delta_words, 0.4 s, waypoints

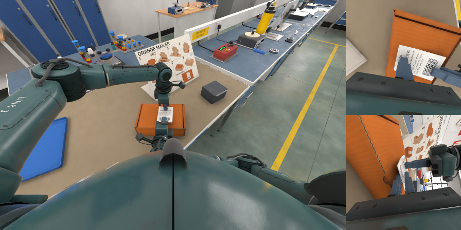R -41 467 332, 3 28 96, 2 -96 28, 9. L -38 472 417, 1 100 -1, -2 -1 -100, 0. Base. Head 0 52. Camera 1362, 0 79 62, 100 0 0

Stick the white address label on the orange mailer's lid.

R right 1 up 4 near 13 ccw 1 open 3 L down 5 away 1 tipaway 1 open 1 B500500500
